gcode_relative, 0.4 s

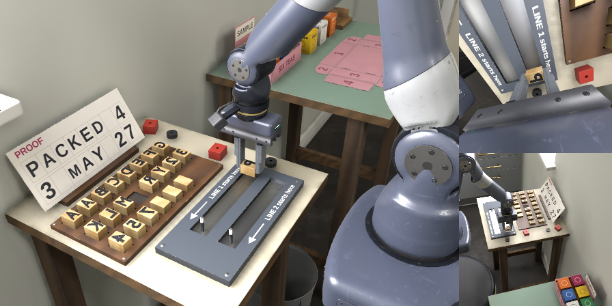R 396 -33 42, 0 0 -100, 100 -1 0, 33. Base. Camera 37 655 607, 42 -71 -57, -86 -50 -1

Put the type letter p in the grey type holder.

G91 G1 X1.0 Y0.7 Z-1.3 A0.0 B0.0 C0.0 S24.7
